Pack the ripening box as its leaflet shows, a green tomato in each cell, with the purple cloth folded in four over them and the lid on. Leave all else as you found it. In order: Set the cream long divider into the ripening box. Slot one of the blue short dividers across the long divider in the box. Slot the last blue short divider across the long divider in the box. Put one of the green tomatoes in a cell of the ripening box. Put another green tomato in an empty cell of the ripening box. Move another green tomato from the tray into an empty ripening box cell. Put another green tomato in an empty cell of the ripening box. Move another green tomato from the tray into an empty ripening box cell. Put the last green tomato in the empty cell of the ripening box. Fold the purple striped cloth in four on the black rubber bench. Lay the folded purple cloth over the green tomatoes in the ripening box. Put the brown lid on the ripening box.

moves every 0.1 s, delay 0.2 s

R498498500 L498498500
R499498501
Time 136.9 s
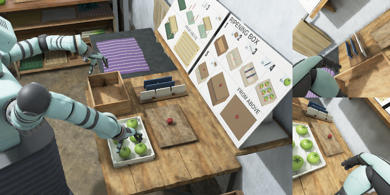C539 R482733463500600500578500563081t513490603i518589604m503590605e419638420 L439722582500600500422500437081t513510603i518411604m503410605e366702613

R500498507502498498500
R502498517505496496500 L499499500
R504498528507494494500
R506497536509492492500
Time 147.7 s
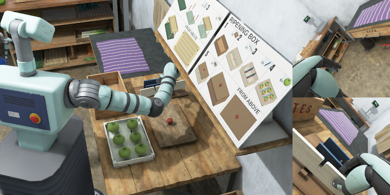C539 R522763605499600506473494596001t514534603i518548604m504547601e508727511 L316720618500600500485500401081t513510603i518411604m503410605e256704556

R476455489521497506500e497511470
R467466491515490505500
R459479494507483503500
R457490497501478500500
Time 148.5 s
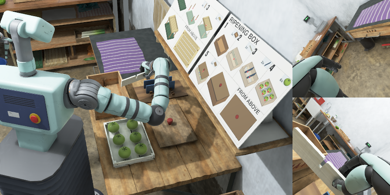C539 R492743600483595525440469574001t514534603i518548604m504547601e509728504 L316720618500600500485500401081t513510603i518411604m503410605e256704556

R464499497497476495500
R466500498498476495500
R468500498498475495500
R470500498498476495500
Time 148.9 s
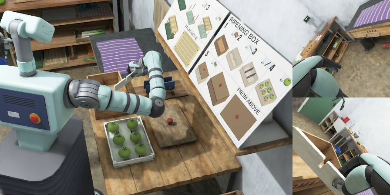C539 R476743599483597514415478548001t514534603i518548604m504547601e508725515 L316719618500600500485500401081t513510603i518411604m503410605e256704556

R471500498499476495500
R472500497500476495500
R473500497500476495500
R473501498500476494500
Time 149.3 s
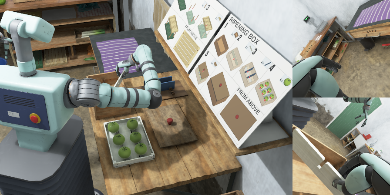C539 R463744598487599507402486514000t514539601i518546603m504544600e505723527 L316719618500600500485500401081t513510603i518411604m503410605e256704556

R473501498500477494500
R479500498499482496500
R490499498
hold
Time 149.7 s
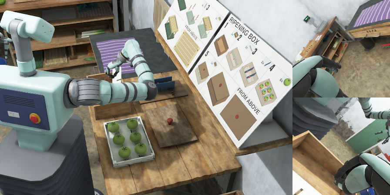C539 R452745598494600503402494481000t514539601i518546603m504543599e500720538 L316720618500600500485500401081t513510603i518411604m503410605e256704556

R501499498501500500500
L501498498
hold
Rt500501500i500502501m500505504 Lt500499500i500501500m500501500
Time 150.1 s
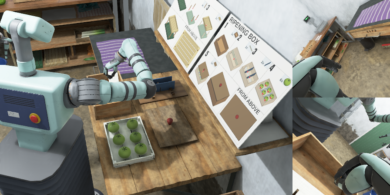C539 R452745598494600503402495479000t514539601i518546603m504543599e500720538 L316719618500600500485500401081t513510603i518411604m503410605e256704556

R502497497500502500500t499482503i500512502m499514506 L508500498501502500500t500495501i500505501m500505500
R504495493500505500500t499481503i500512502 L520501495501506500500t500496501i500505501
R508493489500508499500t499485502i500508501 L534503493502510500500t500495501i500504501m500505500e508502518
R512491486499511499500t500493501 L546505492503513500500t500493501i500504501m500501500e515507528
R513489485499514500500 L552506491504515499500t500499500i500501500m500501500e520511532
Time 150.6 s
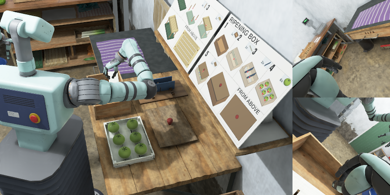C539 R453744596495600503401495484018t513525604i518556605m504555605e503720534 L322720617500600501478501402079t513507604i518416605m503415605e258704560

R514488484499515500500m500501500 L553506491504516499500t500496501i500502500m500502500e525516534
R514488483498515499500 L553506490504516499500t500502500i500499500e531520536
R514488482498515499500 L554506490503516499500i500499500m500501500e536522536
R514489482499515499500 L554506491503516499500e539523533
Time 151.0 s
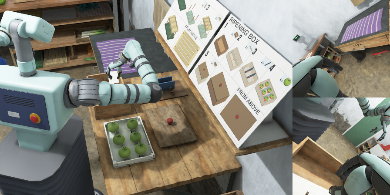C539 R459740590497600503400496506024t513521604i518557605m503557605e509716524 L344724614500600507457506410072t513502605i518418606m503417605e269709575

R514489482499515500500 L553506491504516499500e542523528
R513490482499515500500 L553507490504516499500e544523524
R512491482499515499500 L553507490503516499500e546522521
R511492481499515499500 L553506491504516499500e546521517
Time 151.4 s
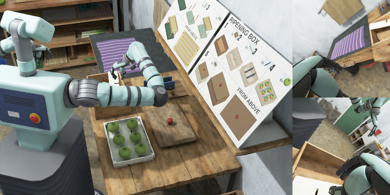C539 R465735582498600502404498529024t513521604i518557605m503558605e514711510 L368727611503599511437511423074t513504605i518417606m503417605e287718588

R511492481499514500500 L552506491504516499500e546520512
R510493480499514500500 L552506491504516499500
R509494479499515500500 L552507491504516499500
R508495479499515500500 L552507491503515498500
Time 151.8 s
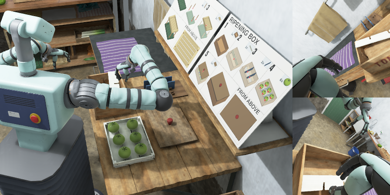C539 R471732574499600501413499550024t513521604i518557605m503558605e516704496 L391731607506599515421514441074t513504605i518417606m503417605e307725594

R506496479500515500500 L552506491503515498500
R505497479500515500500 L552507491504516499500e543510498
R506498478499515500500 L552507491504516499500
R506499477499515500500 L551510491503515499500
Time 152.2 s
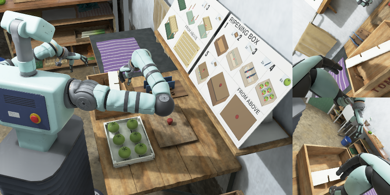C539 R474731565500600501427499569024t513521604i518557605m503558605e515701481 L415734603511598518409517462074t513504605i518417606m503417605e326729595

R505499477500515499500 L549514492503513499500
R505498478500515499500 L545521492503510498500
R505498479500514500500 L540530491502507498500e526504491
R504498482499512500500 L533535492501504499500e520503492
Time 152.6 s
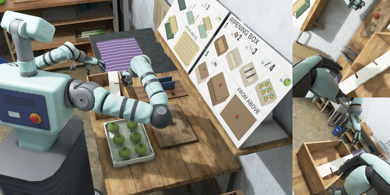C539 R477731555500600501445499584024t513521604i518557605m503558605e511706468 L438740600515597520403519482074t513504605i518417606m503417605e342731592

R502499485499510500500 L526535494e518508489
R501499490500507500500 L518529495
R501498493500504500500 L512519496
R500498495500503500500 L506509498
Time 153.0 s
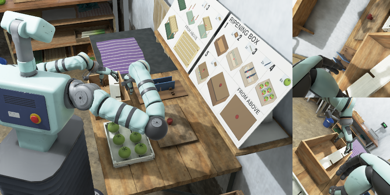C539 R479731548500600500461500592024t513521604i518557605m503558605e507709460 L452755597517596521403519488074t513504605i518417606m503417605e350733588

hold
hold
L498499499
hold
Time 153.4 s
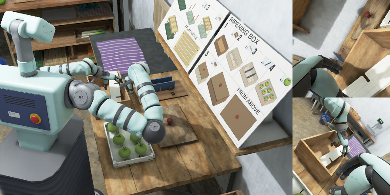C539 R480731547500600501464499593024t513521604i518557605m503558605e506709458 L454759596517596521403520488074t513504605i518417606m503417605e352734587

hold
R498499499
hold
hold
L499509500
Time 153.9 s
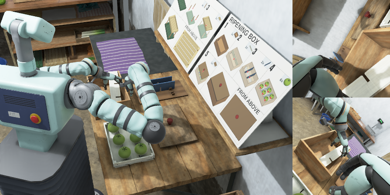C539 R480731547500600500464499593024t513521604i518557605m503558605e506709458 L454759596517596521403520487074t513504605i518417606m503417605e351734587

L499520500
L499525499
L499525499
L499521500
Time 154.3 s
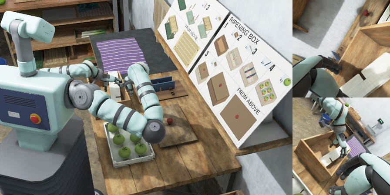C539 R480731547500600500464499593024t513521604i518557605m503558605e506709458 L454765596517596521403520487074t513504605i518417606m503417605e351737585

L499515500
L499511499
L499508499
L499504499
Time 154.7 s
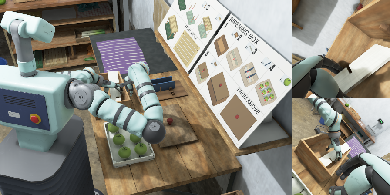C539 R480731547500600500464499593024t513521604i518557605m503558605e506709458 L454774596517596520403520487074t513504605i518417606m503417605e350740582

hold
Li500501500
hold
hold
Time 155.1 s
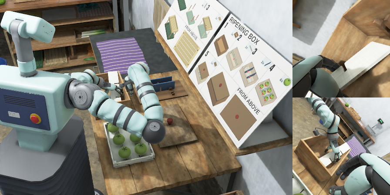C539 R480731547500600500464499593024t513521604i518557605m503558605e506709458 L454777596517596521403520487074t513504605i518417605m503417605e351741582

hold
hold
L498498500
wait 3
Lt500496500i500505500m500505500
hold
Lm500505500
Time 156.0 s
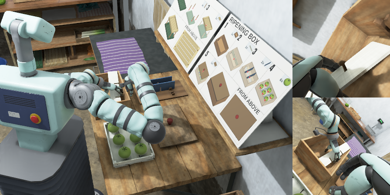C539 R480731547500600500464499593024t513521604i518557605m503558605e506709458 L454776596517596521403520487073t513504605i518418606m503418605e350741582

Lt500497500i500504500m500505500
Lt500497500i500504500m500505500
Li500504500m500505500
Lt500497500i500504500m500505500
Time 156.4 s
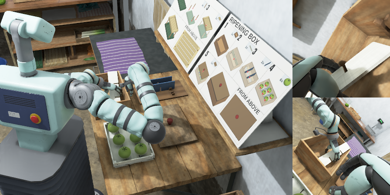C539 R480731547500600500464499593024t513521604i518557605m503558605e506709458 L454776596517596521403520487062t513499605i518424605m504425605e350741582

Lt500497500i500505500m500505500
Lm500505500
Lt500497500i500505500m500505500
Li500505500m500505500
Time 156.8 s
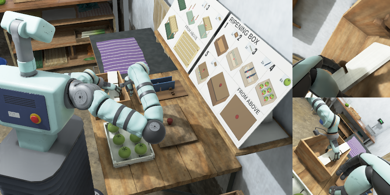C539 R480731547500600500464499593024t513521604i518557605m503558605e506709458 L454776596517596521403520487052t513496605i518429605m504432605e350741582

Lt500497500i500505500m500505500
Lt500497500i500505500m500505500
Li500505500m500505500
Lt500502500i500501500m500505500
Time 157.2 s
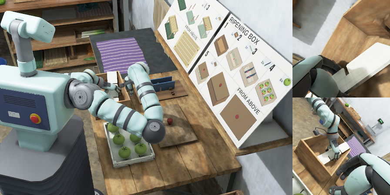C539 R480731547500600500464499593024t513521604i518557605m503558605e506709458 L454776596517596521403520487045t513493605i518434605m504437605e350741582

Li500499500m500505500
Lm500505500
Li500501500m499500500
Lt500495500i500504500m500500499
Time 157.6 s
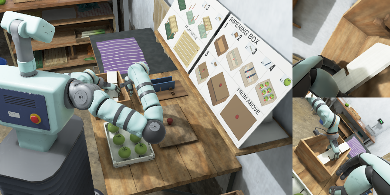C539 R480731547500600500464499593024t513521604i518557605m503558605e506709458 L454776596517596521403520487044t513495605i518435606m504442605e350741582

Lt500490500i500507499m500501499
Lt500488499i500507499m500503499
hold
Lt500490499i500509499m500506499
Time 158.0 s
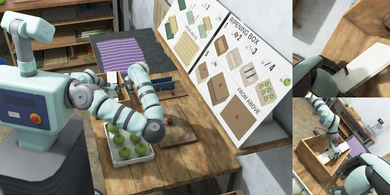C539 R480731547500600500464499593024t513521604i518557605m503558605e506709458 L454777596517596521403520487039t513491605i518437605m503442605e350741582

Li499510499
hold
hold
hold
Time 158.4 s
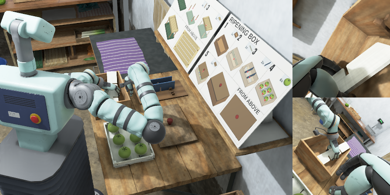C539 R480731547500600500464499593024t513521604i518557605m503558605e506709458 L454777596517596521403520487036t513490604i517438606m503444605e350741582

L499498499e500489509
Le501472522
Le503459528
L499498500e507453525
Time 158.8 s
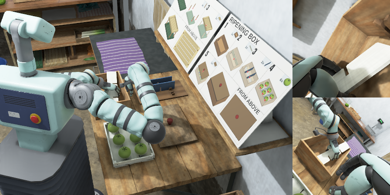C539 R480731547500600500464499593024t513521604i518557605m503558605e506709458 L454776596517596521403520487036t513490604i517439606m503444605e350735587

Le511452520
Le515453514
L499497499e517455509
L498495500e517458504
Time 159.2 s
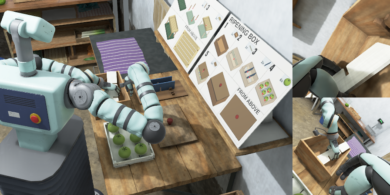C539 R480731547500600500464500593024t513521604i518557605m503558605e506709458 L454777596517596521403520487036t513490604i517439606m503444605e355715595

R500495501 L497488499e510468503
R501492502500502500500 L496479498e501476504
R501489503500504500500 L495475498e497479504
R502486504500504499500 L495472499e497478504
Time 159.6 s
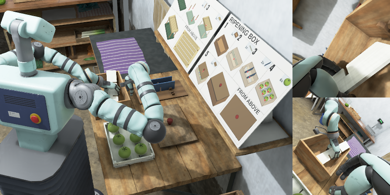C539 R480730547500600500465500594024t513521604i518557605m503558605e506708459 L453772596517596521403520488036t513490604i517439606m503444605e358701598

R504484504500505499500 L495470500e495475504
R506483505500506500500 L495469500e496473503
R506481506500506500500 L495466501e497470501
R505481506500507500500 L496465502500500499500e494473501
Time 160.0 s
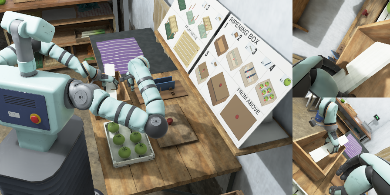C539 R483723550500600500473500596024t513521604i518557605m503558605e508703461 L452760596517596520403520487036t513490604i517439606m503444605e356690599

R504482507500507500500 L496465503501499496500e491480502
R503483508500506500500 L496467503502498493500e486490504
R502483509500506499500 L498472504503498489500e483505506
R501485509500507499500 L499477504504497487500
